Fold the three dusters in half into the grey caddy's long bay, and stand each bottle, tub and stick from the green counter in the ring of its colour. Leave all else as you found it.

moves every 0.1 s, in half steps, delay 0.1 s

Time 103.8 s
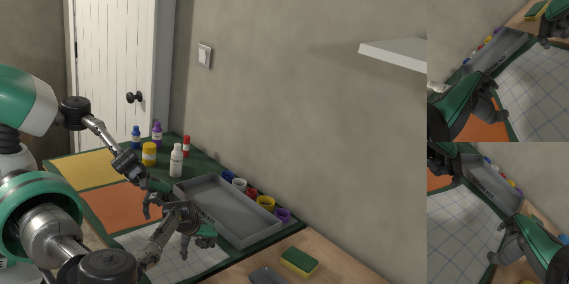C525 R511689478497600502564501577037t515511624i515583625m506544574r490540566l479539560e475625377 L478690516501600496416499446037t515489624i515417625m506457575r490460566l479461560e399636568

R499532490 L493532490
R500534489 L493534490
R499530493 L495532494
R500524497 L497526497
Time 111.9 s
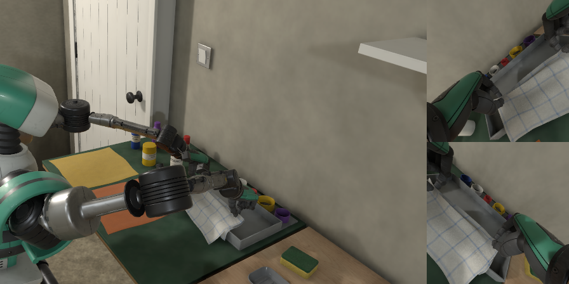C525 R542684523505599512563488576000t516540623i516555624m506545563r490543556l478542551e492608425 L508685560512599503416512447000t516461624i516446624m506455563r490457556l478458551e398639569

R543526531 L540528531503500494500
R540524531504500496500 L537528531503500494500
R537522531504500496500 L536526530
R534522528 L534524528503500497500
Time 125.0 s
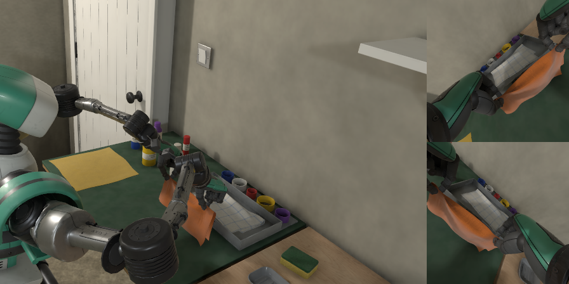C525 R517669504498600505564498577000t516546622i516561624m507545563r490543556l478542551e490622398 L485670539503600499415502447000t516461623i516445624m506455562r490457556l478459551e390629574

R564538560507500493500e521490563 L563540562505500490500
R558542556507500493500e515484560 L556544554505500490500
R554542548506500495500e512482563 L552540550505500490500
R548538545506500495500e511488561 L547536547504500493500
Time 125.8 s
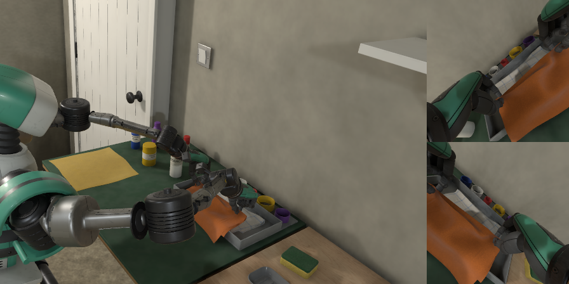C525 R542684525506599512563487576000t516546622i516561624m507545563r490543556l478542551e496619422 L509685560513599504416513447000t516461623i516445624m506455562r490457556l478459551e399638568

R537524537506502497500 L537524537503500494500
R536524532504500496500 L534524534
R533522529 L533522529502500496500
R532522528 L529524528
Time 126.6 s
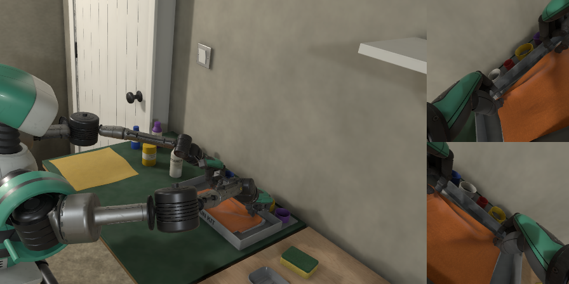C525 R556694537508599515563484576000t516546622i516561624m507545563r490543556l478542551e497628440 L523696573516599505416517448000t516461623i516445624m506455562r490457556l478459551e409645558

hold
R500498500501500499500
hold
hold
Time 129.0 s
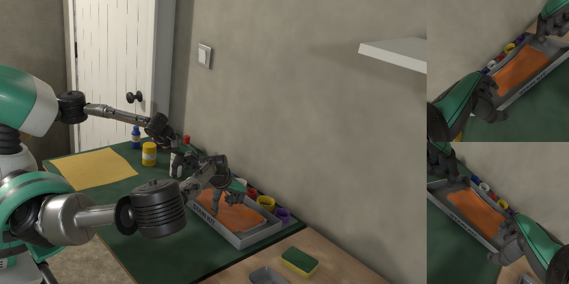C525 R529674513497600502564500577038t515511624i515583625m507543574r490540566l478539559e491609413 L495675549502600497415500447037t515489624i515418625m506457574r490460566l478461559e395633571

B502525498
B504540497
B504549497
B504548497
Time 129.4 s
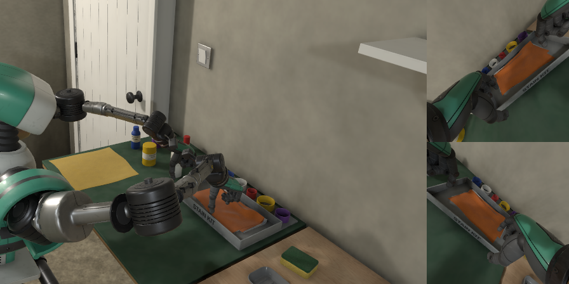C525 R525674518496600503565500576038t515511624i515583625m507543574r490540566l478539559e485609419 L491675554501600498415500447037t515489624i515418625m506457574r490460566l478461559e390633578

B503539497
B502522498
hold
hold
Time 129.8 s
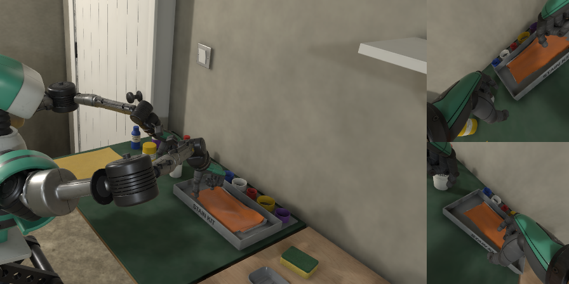C525 R513673533498600501565500576038t515511624i515583625m507543574r490540566l478539559e475609432 L480675569502600496415500448037t515489624i515418625m506457574r490460566l478461559e381633591

hold
R499498501 L499498501
hold
hold
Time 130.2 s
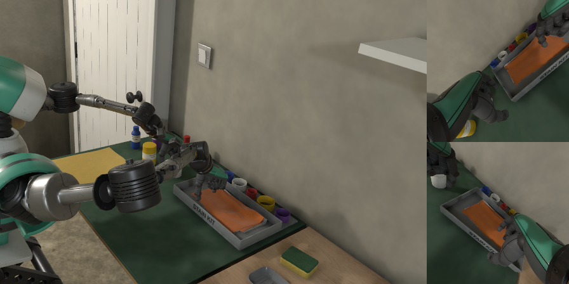C525 R515674530497600502565500576038t515511624i515583625m507543574r490540566l478539559e475609431 L482675567501600497415500448037t515489624i515418625m506457574r490460566l478461559e382633591

hold
hold
hold
hold
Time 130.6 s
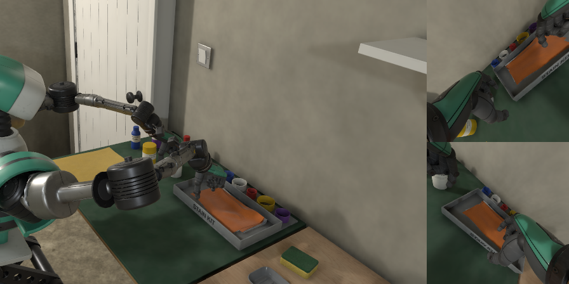C525 R514674531497600502565500576038t515511624i515583625m507543574r490540566l478539559e475609431 L481675567502600497415500448037t515489624i515418625m506457574r490460566l478461559e381633591

R489502502 L489502502
R476506503 L477506505
R453512506500502500500 L459514509500502500500
R433518508 L440520512
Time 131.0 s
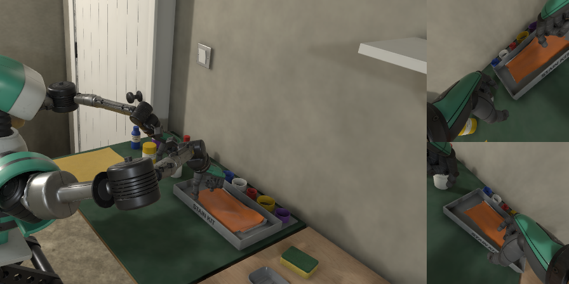C525 R512674531497600502565500576038t515511624i515583625m507543574r490540566l478539559e475609431 L479675568502600497415500448037t515489624i515418625m506457574r490460566l478461559e380633592

R415524511499502501500 L422524516500504500500
R405526512499502501500 L410526518
R401530511500504500500 L407530518499504501500e415510535
R401530511500504500500 L407532518e413508530
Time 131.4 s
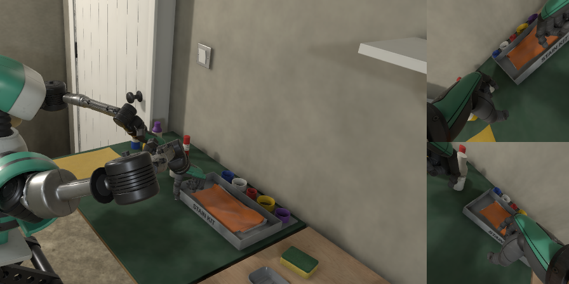C525 R496679534497600502567501575038t515511624i515583625m507543574r490540566l478539559e474606433 L464680571502600497414500450037t515489624i515418625m506457574r490460566l478461559e366636600

R401530511 L407530518500504503500
R402528512499502501500 L409530517
R412526511499504501500e510506540 L417526517500504503500
R425522510e514518536 L429524515
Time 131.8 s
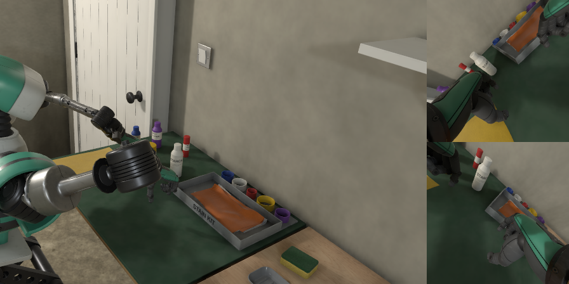C525 R476686536497600502568501573038t515511624i515583625m507543574r490540566l478539559e473603439 L445687574501600497412500452037t515489624i515418625m506457574r490460566l478461559e347638605

R447516505e510518529 L450516508
R467510503e506512519 L469510505
R484504501e504508507 L486504502
R494502500
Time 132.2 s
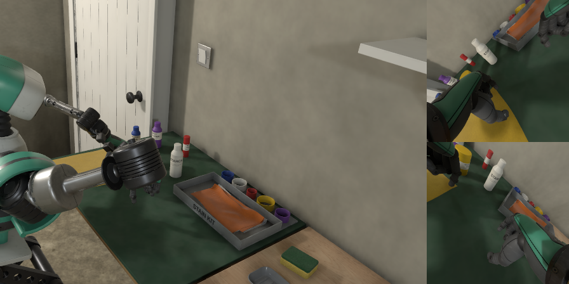C525 R464689538497600502569501572038t515511624i515583625m507543574r490540566l478539559e475606445 L433690576501600496412499453037t515489624i515418625m506457574r490460566l478461559e335640606

hold
hold
B500503501
L500500500 B499511502
B498522504
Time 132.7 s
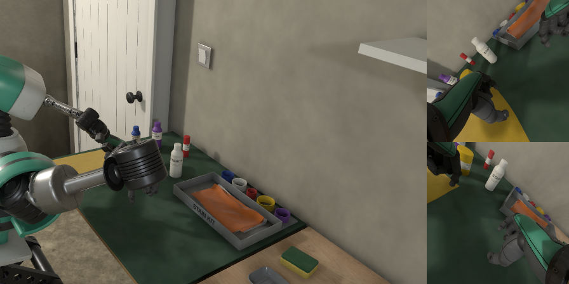C525 R463690538497600502569501572038t515511624i515583625m507543574r490540566l478539559e476606446 L433690576500600496412498453037t515489624i515418625m506457574r490460566l478461559e334640606

B497533506
B496542509
B495549510
B494554511
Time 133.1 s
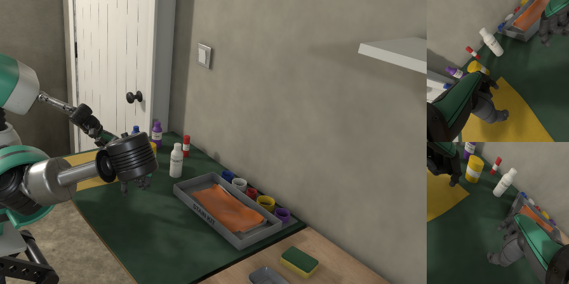C525 R453690548497600502568501573038t515511624i515583625m507543574r490540566l478539559e467606456 L422691586500600497413498451037t515489624i515418625m506457574r490460566l478461559e323640614

B494555511
B495553511
B495548510
L503500497500502500500 B496542509
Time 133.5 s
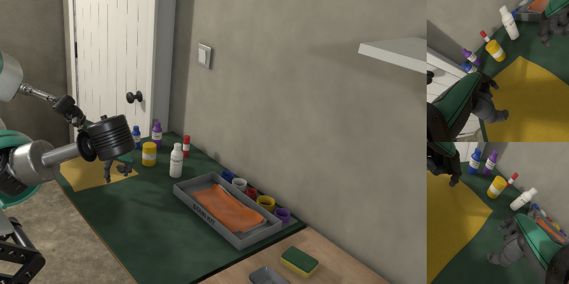C525 R434689567497600501566501576038t515511624i515583625m507543574r490540566l478539559e451606475 L402691604501600496414499448037t515489624i515418625m506457574r490460566l478461559e303640628

B497533507
B498522504
B499511502
hold
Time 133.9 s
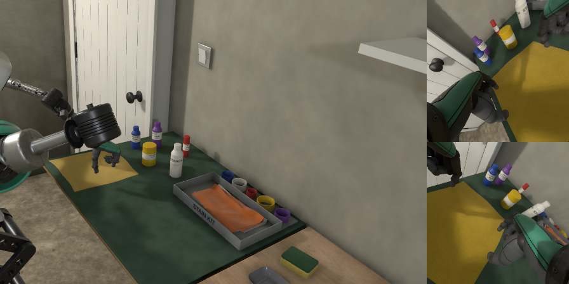C525 R421689578497600501564501577038t515511624i515583625m507543574r490540566l478539559e441606487 L389691615501600496415499447037t515489624i515418625m506457574r490460566l478461559e289640637

L504498496
hold
hold
hold
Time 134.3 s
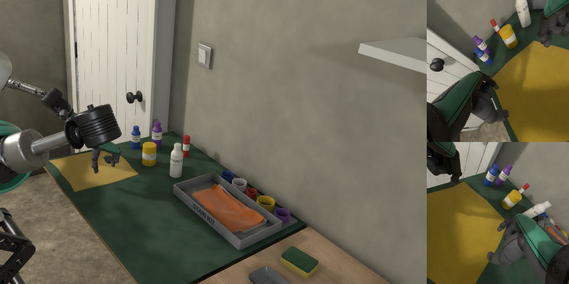C525 R421690578497600501564501577038t515511624i515583625m507543574r490540566l478539559e440606487 L389691614500600496415498447037t515489624i515418625m506457574r490460566l478461559e288640637

R500504500 L500504500
R504516499 L504516499
R507526496 L506528497
R507532496500502500500 L506532497
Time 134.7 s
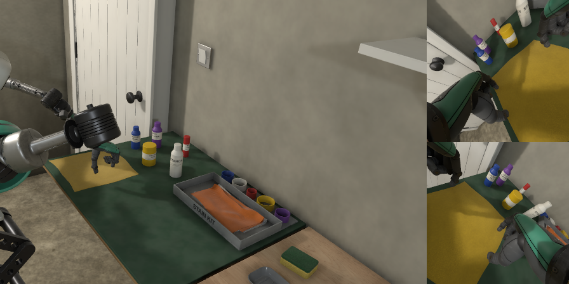C525 R421691579497600501564501577038t515511624i515583625m507543574r490540566l478539559e441607488 L389692615501600496415499447037t515489624i515418625m506457574r490460566l478461559e288640637

R506532497 L504532499
R503526500 L503528500
R500520500 L501522499
R497514500 L501514499
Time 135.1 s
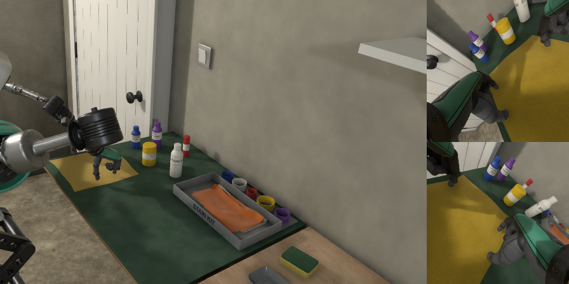C525 R423697578497600501564501576038t515511624i515583625m507543574r490540566l478539559e442609490 L390699614500600496415498447037t515489624i515418625m506457574r490460566l478461559e290643637

R499510499 L499508499
R499508499 L499506499
R500506500 L500506500
R500508500 L500506500
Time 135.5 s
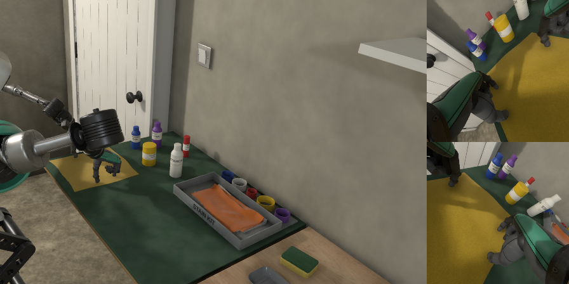C525 R423700578497600501564501576038t515511624i515582625m507543574r490540566l478539559e442610491 L390701614501600496415498447037t515489624i515418625m506457574r490460566l478461559e290644637

L500508500
L500510500i500499500
Ri501501501
R500506500
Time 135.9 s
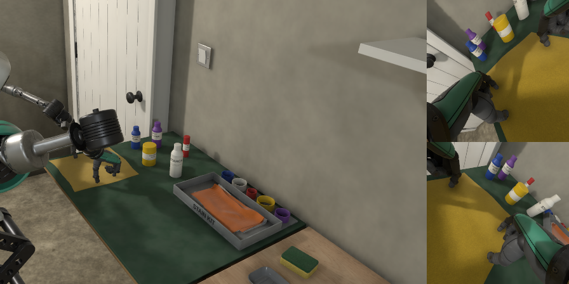C525 R422700578498600502564500576037t515511624i515582625m507543574r490540566l478539559e442611491 L390701614501600497415499447037t515489624i515418625m506457574r490460566l478461559e290645637

Rt500500501
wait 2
Ri501502500
L500508500
R500506500t500500499 L500506500
Li500499500
Ri501502500
Li500498500
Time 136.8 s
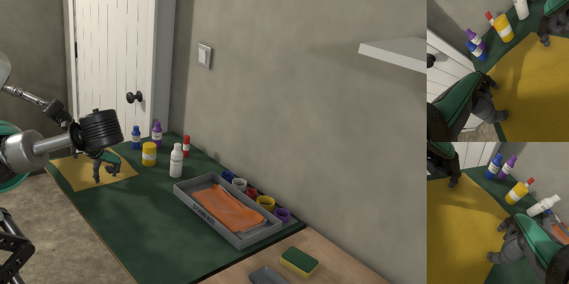C525 R422700578498600502565500576037t515511624i515582625m507543574r490540566l478539559e442611491 L390701614501600497415499447037t515489624i515418625m506457574r490460566l478461559e290645637

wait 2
R500506500500500500500t500505500i500496500 Lt500496500i500504500
R500508500i500495500 L501508501499500501500t500495500i500505500
hold
Ri500495500 L499508501i500505500
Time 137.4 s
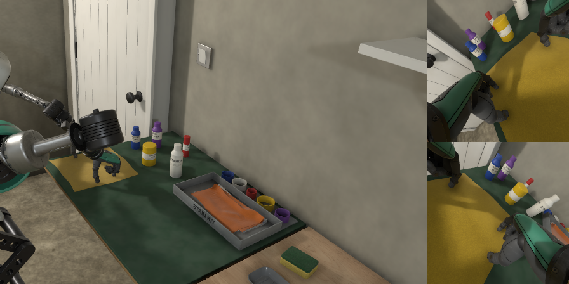C525 R422700578498600503565499576037t515511624i515582625m507543574r490540566l478539559e442611491 L390701614501600496415499447037t515489624i514418625m506457574r490460566l478461559e290645637

R500508500
Rt500501500 Li500501500
Lt501497500i501504500
Lt501492500i501509500m500500498r500500498l501500499
Lt501487499i502514499m500500497r500500497l501500497
Rt501504500i501497500 Lm500500497
Rt501509500i501492500m500500498r500500498l501500499 Lt500487498i501513498m500500497r500500497
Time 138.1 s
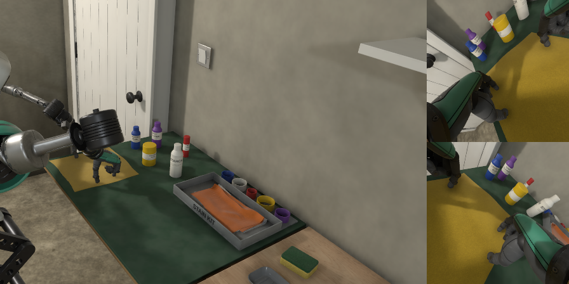C525 R422700578498600503565499576037t515510624i514581625m507543574r490540566l478539559e442611491 L390701614501600496415499447030t515485624i515423625m506457572r490460564l479460557e290645637

Rt501514499i502487499m500500497r500500497l501500497 Lt501488498i501511498m500500497r500500497l500500498
Rt501514499m500500497 Lt501488499i501509499m500500497l500500498
Rt501514499i502487499m500500497r500500497 Lt501488498i500507499m500500497r500500497l500499498
Rt501513499i501490499m500500497r500500497l500500498 Lt501488498i500505499m500500497r500500497l500499498
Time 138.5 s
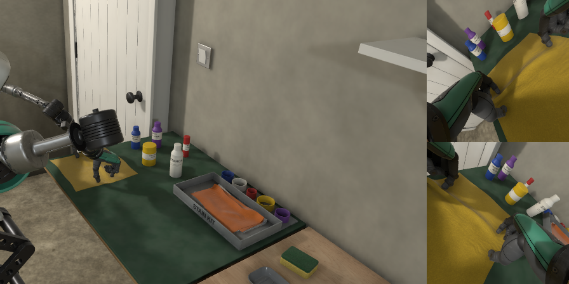C525 R422700578498600502565499576028t515516624i516573625m507543571r490540563l479539556e442611491 L389702614500600496415498447018t515479624i517435624m506457568r491460561l479460555e290645637

R501508501500500500500t501513499i500491499m500500497l500500498 Lt501488498i500505499m500500497l500499498
Rt501514498i500492498m500500497r500500497l500501498 Lt501489499i500504500m500500497r499499498l500499498
Rt501515498i500494499m500500497l501501498 Ll500499498
R506508503t502515498i501495499m500500497r500501497l500501498 Lt501490498i500503500m500499498r500499498
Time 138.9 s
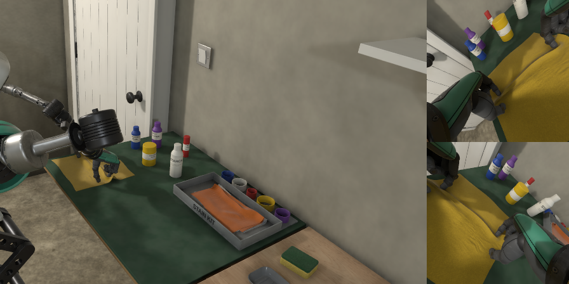C525 R422700578497600502564500576019t514520624i516564624m507543567r490540560l479540554e442611491 L389702614500600496415498447010t515473623i516440623m507457565r490460558l478459552e290645637

Rm500500497l500501498 Lt501489498i500504499r500499499
Rt501514498i500496500 Lt501490498i501504499
Ri500497499m500501498r499501498l500501499 Lt501491498m500499499r500498499
Rt502515497i500497499l500501499 L504506504i500503500
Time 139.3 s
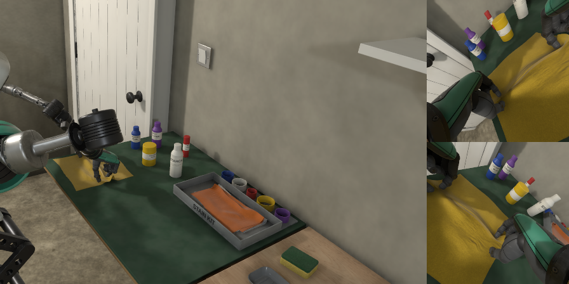C525 R421700577497600502564500577014t515522624i517560623m507543564r491541557l479541552e442611491 L389702614500600496415498447003t515468623i517444622m507456563r490459557l478458551e290645637

Rt501514497i500497499r499501499 Lt501492499i500503500
Rm500501499r500502499 Lt500493499
Ri500498500 Lt500492498i500504499
Rt501510498i500498500 Lt501491498
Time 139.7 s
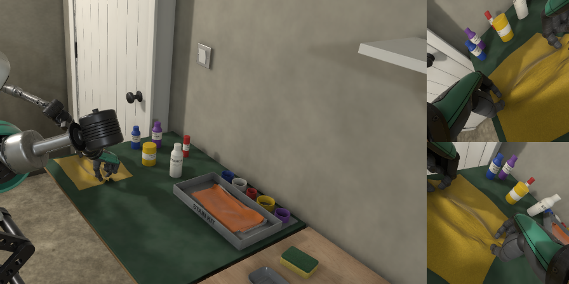C525 R422700578497600502564500576006t515530623i517557622m507545562r490543556l478542551e442611491 L389702614500600496415498447001t515466623i517445623m507455562r490457556l478458551e290645637

Lt501491498i501504499
Ri500498500
Rt501510498i500497500 Lt501491498i501505499
hold
Rt501510498 Lt500490497
Rt501509498i501497499 Li500506498
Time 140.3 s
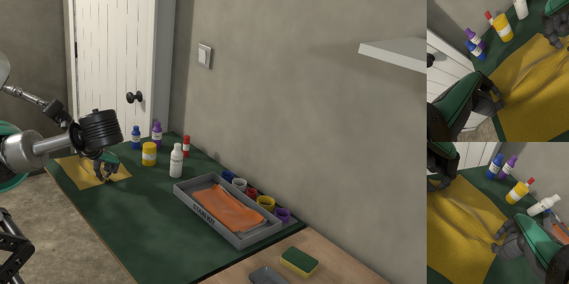C525 R422700578498600502564500576002t515533623i517554623m507545562r490543556l478542551e442611491 L389702614500600496415498447000t516465624i517446623m507455562r490457556l478458551e290645637

Rt501510498
Li501506498
Ri500497499 Lt501490497
hold
Ri500497499
hold
R504506502 L501504501
R503504503
R501504501 L501502501
R501502501 L499500501
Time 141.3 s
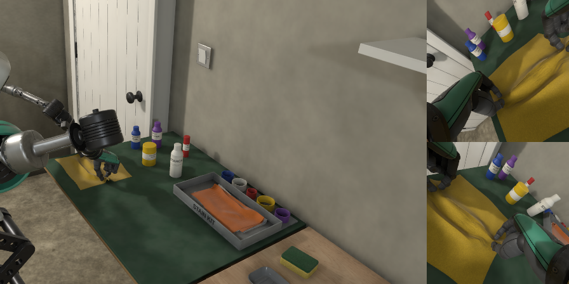C525 R422700578498600502564500576000t516535623i517553623m507545562r490543556l478542551e442611491 L390701614501600496415498447000t516464623i517446624m507455562r490457556l478458551e290645637

R501498499 L499496501
R500492500 L499486501
R500480500t500507498 L500472500
R500458500 L500448500
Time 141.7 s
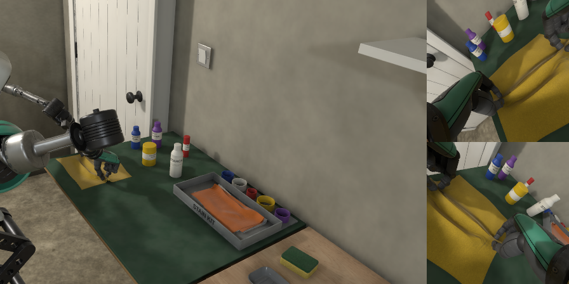C525 R422699578498600502565500576000t516537623i517553623m507545562r490543556l478542551e442610491 L390700614500600496415498447000t516461623i517446624m507455562r490457556l478458551e290644637

R501436499 L501426499
R503414500 L501408499
R504398502i501496499 L501402499e506458500
R504398502 L501406499
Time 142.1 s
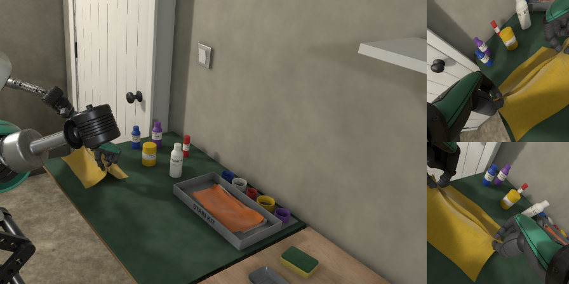C525 R422687578498600503565499576000t515538623i517554623m507545562r490543556l478542551e440605485 L390686614500600496415498447000t516461623i517446624m507455562r490457556l478458551e290640637

R501410501 L501418499
R501436501i501495499 L501444499
R501460501i500495499 L501466501
R501482501 L501484501
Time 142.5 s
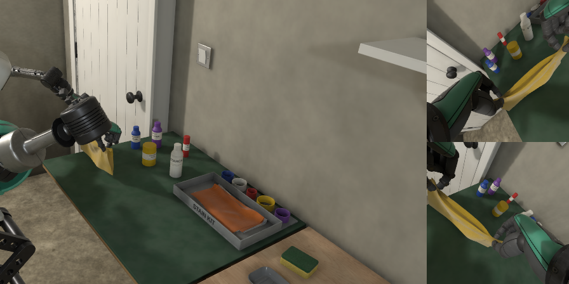C525 R422669578498600503565500576000t515538623i517554623m507545562r490543556l478542551e436599479 L390669614500600496415498447000t516461623i517446624m507455562r490457556l478458551e291633637

R501494501t501507498i501494498
Ri501494498
Rt501508498
hold
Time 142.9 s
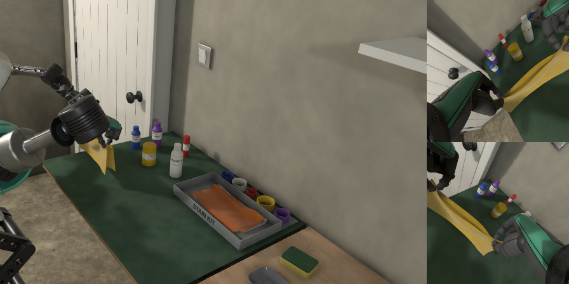C525 R423666578497600502565500576000t515538623i517554624m507545562r490543556l478542551e436599478 L390667614500600496415498447000t516461623i517446624m507455562r490457556l478458551e292632637

hold
Ri501493498 B500497500
B501489500
Rt501508497 B502479500
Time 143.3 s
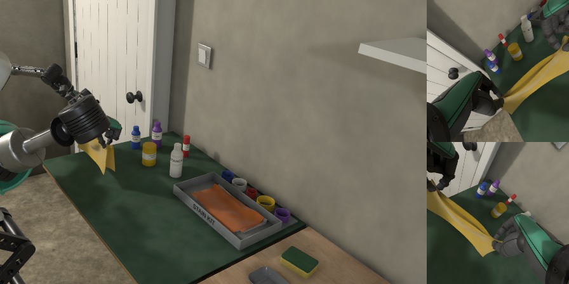C525 R423666578498600502565500576000t515538623i517554624m507545562r490543556l478542551e436599478 L390668614500600496415498447000t516461623i517446624m507455562r490457556l478458551e292632637

Rt501509497i501493497 B502467500
B503457500
B504449500
B504443500
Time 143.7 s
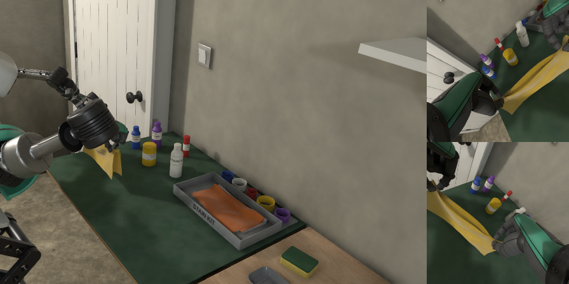C525 R432666570498600502565500576000t515538623i517554624m507545562r490543556l478542551e445598470 L400668606501600496415498447000t516461623i517446624m507455562r490457556l478458551e301632629

B504439500
B504437500
B505438500
B504440500
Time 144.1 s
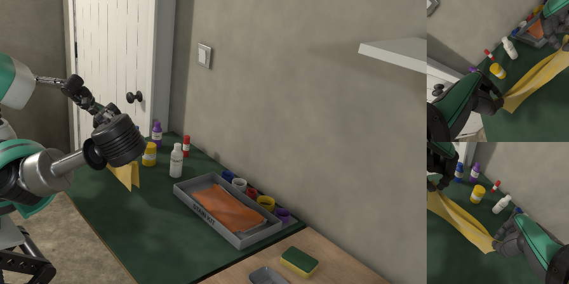C525 R451666553497600502565500576000t515538623i517554624m507545562r490543556l478542551e464599454 L419668589500600496415498447000t516461623i517446624m507455562r490457556l478458551e320632612

L499500501 B504445501
B503451501
B503460500
B502469499
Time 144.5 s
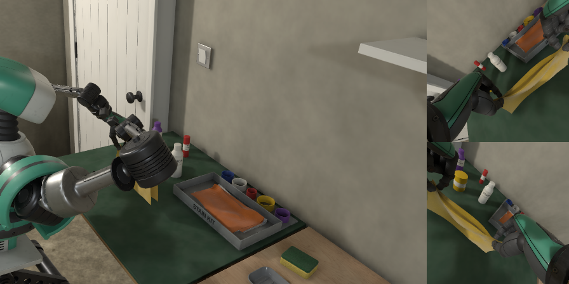C525 R469666538497600503564500576000t515538623i517554624m507545562r490543556l478542551e482599439 L437668574500600496415498447000t516461623i517446624m507455562r490457556l478458551e338632597

B502481500
B501492500
hold
hold
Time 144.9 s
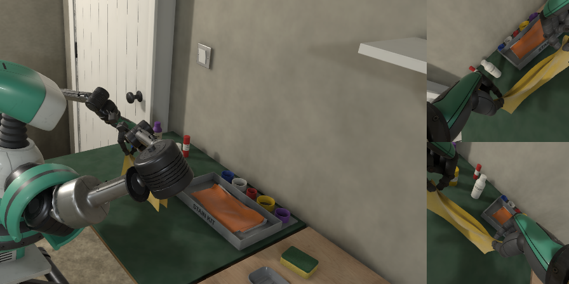C525 R476666531497600503564500576000t515538623i517554624m507545562r490543556l478542551e489599433 L444668567500600496415498447000t516461623i517446624m507455562r490457556l478458551e345632591

hold
hold
hold
hold
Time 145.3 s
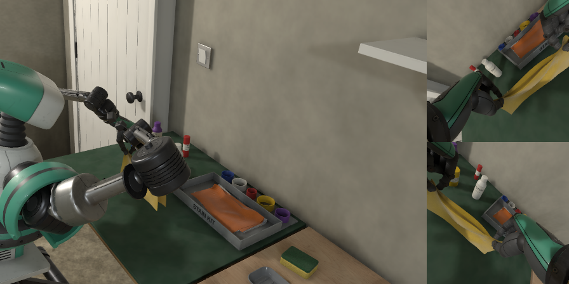C525 R475666532498600502565500576000t515538623i517554624m507545562r490543556l478542551e489599433 L443668568500600496415498447000t516461623i517446624m507455562r490457556l478458551e345632591

hold
hold
hold
hold
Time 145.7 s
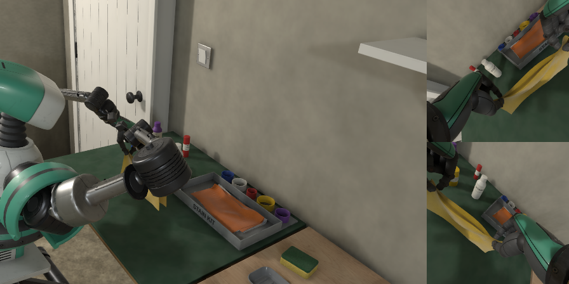C525 R476666532497600502565500576000t515538623i517554624m507545562r490543556l478542551e489599433 L443668568500600496415498447000t516461623i517446624m507455562r490457556l478458551e345632591

hold
hold
hold
hold
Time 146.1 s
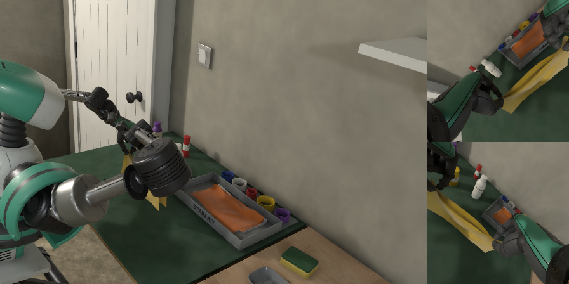C525 R476666532497600502565500576000t515538623i517554624m507545562r490543556l478542551e489599433 L443668568500600496415498447000t516461623i517446624m507455562r490457556l478458551e345632591

hold
hold
hold
R509500492 L509500492
R520500481 L521500478
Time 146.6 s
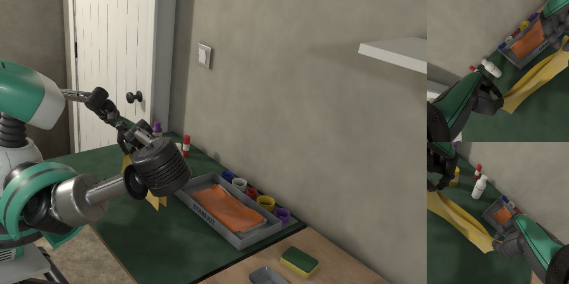C525 R476666532497600502565500576000t515538623i517554624m507545562r490543556l478542551e489599433 L443668568500600496415498447000t516461623i517446624m507455562r490457556l478458551e345632591

R541500462 L541500459
R558498445 L559500443
R572500430 L570500429501500499500
R578500425 L578500422e604482479
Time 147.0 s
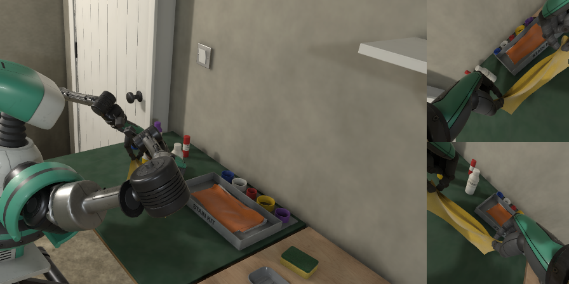C525 R485666523497600502565500576000t515538623i517554624m507545562r490543556l478542551e490604422 L453668559500600496415498447000t516461623i517446624m507455562r490457556l478458551e356632591

R582502424 L582500421
R584502429 L582500424500500497500
R590504438500498497500 L587504432502498496500
R594506454502498496500 L594506451503498494500
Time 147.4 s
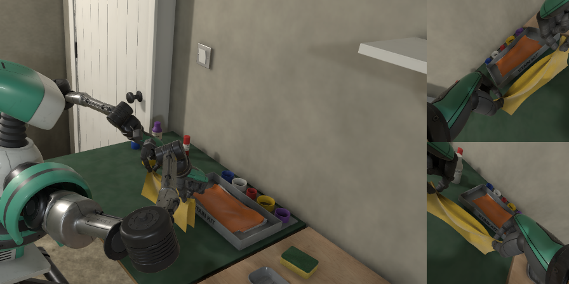C525 R503667508497600503564500576000t515538623i517554624m507545562r490543556l478542551e489620403 L470668543501600497415499447000t516461623i517446624m507455562r490457556l478458551e378629585

R594512492504500496500 L592512490504500493500e561500462
R588520530506500495500e515478530 L587520531505500490500e538510476
R577530554506500492500e522462550 L577528556505500490500e523520487
R566538559507500493500e524466557 L566538562503500492500e514522492
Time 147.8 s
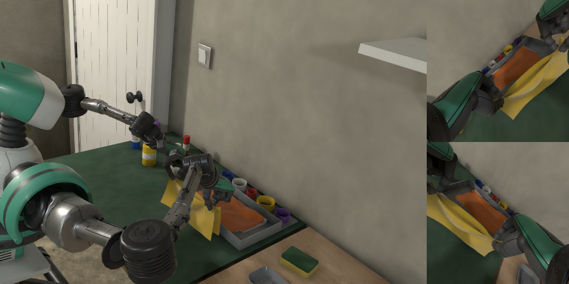C525 R522670508500600506564496577000t515538623i517554624m507545562r490543556l478542551e488625401 L489671543505600500416505447000t516461623i517446624m507455562r490457556l478458551e393629577

R558540556507502493500e522470559 L559540557503500492500
R554540548506502495500 L556538551505500490500
R551538546506500495500 L551536548
R548534545507500496500 L547534547504500493500
